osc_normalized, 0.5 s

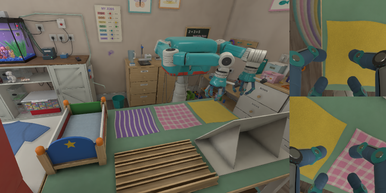R 558 -126 174, -1 0 -100, -29 -96 0, 44, tips 0 -28 123, 28 0 123, 0 29 123, -28 0 123. L 555 73 184, 1 0 -100, 74 -67 1, 44, tips 0 28 123, 29 0 123, 0 -29 123, -29 0 123. Base. Camera 1099 -692 546, -84 23 -50, 25 97 3

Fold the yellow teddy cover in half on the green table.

[-0.004, 0.025, -0.154, 0.001, 0.003, -0.150, 0.30, 0.000, 0.000, 0.000, 0.000, 0.000, 0.000, 0.000, 0.000, 0.000, 0.000, 0.000, 0.000, 0.010, 0.010, -0.155, 0.000, 0.001, -0.017, 0.31, 0.000, 0.000, 0.000, 0.000, 0.000, 0.000, 0.000, 0.000, 0.000, 0.000, 0.000, 0.000, 0.000, 0.001, -0.006]
